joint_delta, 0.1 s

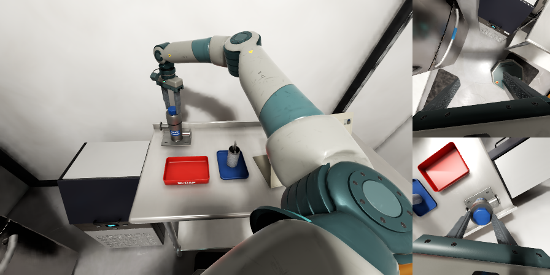R joints 102 34 -116 59 -70 79 95, 748 -335 1145, 0 0 -100, 97 26 0, 62. L joints -10 118 24 140 -66 77 -125, 351 396 1255, 5 1 -100, -3 -100 -2, 128. Torso joints 859. Base. Head -40 44. Camera 102 -12 1594, 56 -48 -68, -64 -77 2

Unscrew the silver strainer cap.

R514496469503520486852500 L502500500499500501501500 B500500500
